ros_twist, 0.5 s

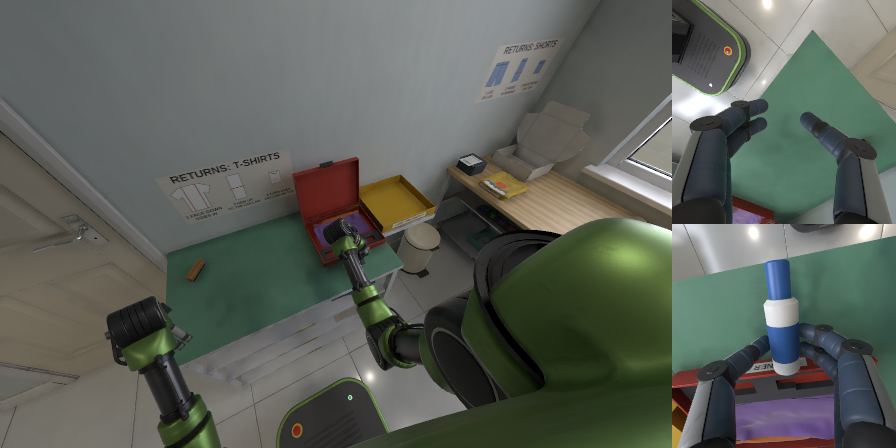R 513 -313 825, 0 0 -100, 9 100 0, 26, tips 0 -21 145, 12 22 147, -12 22 146. L 465 290 934, 0 0 -100, 83 55 0, 36, tips 0 27 145, 12 -25 146, -12 -26 146. Base. Camera 104 -35 1615, 60 -29 -75, -43 -90 0

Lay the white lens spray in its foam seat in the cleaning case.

right_twist: {linear: {x: -0.009, y: 0.223, z: 0.115}, angular: {x: 0.05, y: 0.00, z: 1.00}}
right_gripper: {position: 0.011}
right_thumb: {thumb_x: 0.000, thumb_y: 0.000, thumb_z: 0.000}
right_index: {index_x: 0.000, index_y: 0.000, index_z: 0.000}
right_middle: {middle_x: 0.000, middle_y: 0.000, middle_z: 0.000}
left_twist: {linear: {x: 0.000, y: 0.001, z: 0.000}, angular: {x: 0.00, y: 0.00, z: 0.00}}
left_gripper: {position: 0.035}
left_thumb: {thumb_x: 0.000, thumb_y: 0.000, thumb_z: 0.000}
left_index: {index_x: 0.000, index_y: 0.000, index_z: 0.000}
left_middle: {middle_x: 0.000, middle_y: 0.000, middle_z: 0.000}
cmd_vel: {linear: {x: 0.000, y: 0.000}, angular: {z: 0.000}}
